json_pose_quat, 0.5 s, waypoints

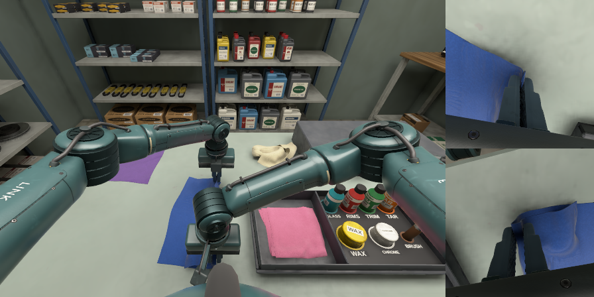R 303 21 41, 0 1 -100, 0 100 1, 11. L 558 21 40, 1 1 -100, -1 -100 -1, 3. Base. Head 0 40. Camera 114 0 546, 77 0 -64, 0 -100 0
{"right": {"position": [0.303, 0.021, 0.041], "rotation": [0.001, -0.001, 1.000, 0.005], "gripper": 0.011}, "left": {"position": [0.558, 0.021, 0.040], "rotation": [0.006, -1.000, 0.005, -0.003], "gripper": 0.003}, "base": [0.000, 0.000, 0.000], "head": [0.000, 0.697]}

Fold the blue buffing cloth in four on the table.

{"right": {"position": [0.303, -0.008, 0.018], "rotation": [0.000, -0.001, 1.000, 0.004], "gripper": 0.008}, "left": {"position": [0.559, -0.008, 0.018], "rotation": [0.006, -1.000, 0.005, -0.005], "gripper": 0.004}, "head": [0.000, 0.698]}
